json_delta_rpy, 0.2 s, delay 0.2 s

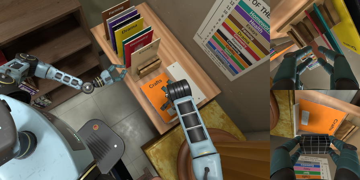R 545 -207 1021, 34 0 -94, 1 100 0, 67, tips 19 -42 132, 19 41 132, -19 41 132, -19 -42 132. L 517 103 885, 96 -27 -7, 26 78 57, 13, tips 19 14 131, 19 -15 131, -19 -14 131, -19 14 131. Base. Camera 246 -188 1724, 25 18 -95, 65 -76 3

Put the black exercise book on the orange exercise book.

{"right": {"grip": 0.47}, "left": {"position": {"x": 10.4, "y": 34.2, "z": 3.0}, "rotation": {"roll": -8.1, "pitch": 1.4, "yaw": 0.1}}}
